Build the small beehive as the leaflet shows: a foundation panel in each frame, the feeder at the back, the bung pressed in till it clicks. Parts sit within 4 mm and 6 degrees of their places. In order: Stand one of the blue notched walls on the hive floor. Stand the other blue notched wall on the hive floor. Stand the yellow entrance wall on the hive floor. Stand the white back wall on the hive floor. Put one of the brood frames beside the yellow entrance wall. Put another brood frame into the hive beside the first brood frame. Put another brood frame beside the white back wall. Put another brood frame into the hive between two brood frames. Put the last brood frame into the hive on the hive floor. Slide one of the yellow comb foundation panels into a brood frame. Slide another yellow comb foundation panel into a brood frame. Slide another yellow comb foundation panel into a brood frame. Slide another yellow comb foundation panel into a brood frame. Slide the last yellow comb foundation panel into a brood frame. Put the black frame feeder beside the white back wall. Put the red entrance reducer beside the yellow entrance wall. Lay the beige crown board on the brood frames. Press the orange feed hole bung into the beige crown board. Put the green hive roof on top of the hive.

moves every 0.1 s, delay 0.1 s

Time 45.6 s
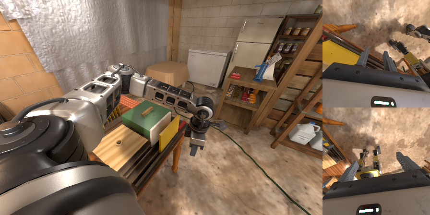C535 R592528248500600501570500428110e596487175 L536612327500600500476500403040e468540344 E546535

B553502545
B559503550
R499500501 L499500500 B562503553
B561503554
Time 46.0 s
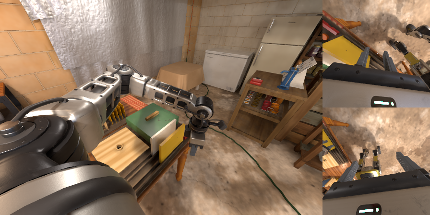C535 R592529248500600500570500428110e594487173 L535612327500600500476500403040e467540343 E546535

B558503551
B551502545
B542502537
B531501528
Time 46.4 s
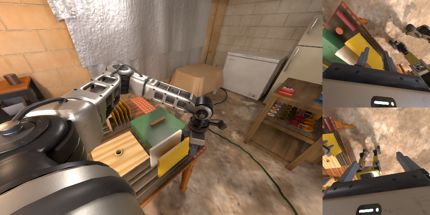C535 R592529248500600500570500428110e594487174 L535612327500600500476500403040e467540343 E546536

R499499498 L500499499 B519500517
B507500508
L500499498 B500500509
B498500520
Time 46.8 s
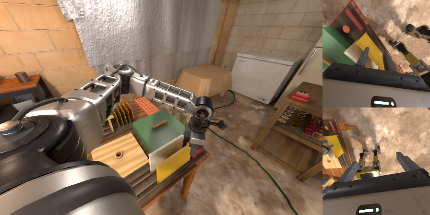C535 R592529248500600500570500428110e597487177 L535612327500600500476500403040e467540344 E546536

B499500534
B501500547
R500500501 L499500501 B501500557
B501500564
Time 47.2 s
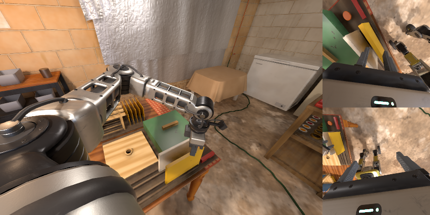C535 R592529248500600500570500428110e596487175 L535612327500600500476500403040e470540345 E546535

R499500501 B500500570
B500500573
L500500500500499500500 B500500574
B500500572
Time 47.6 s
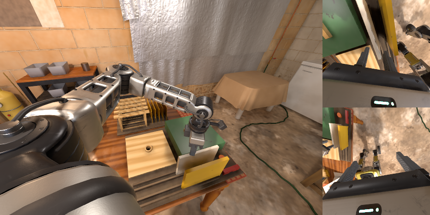C535 R592529248500600500570500428110e596487174 L535612327500600500477500403040e470540345 E546535

B500500568
B500500561
B500500552
R500500499 B500500541
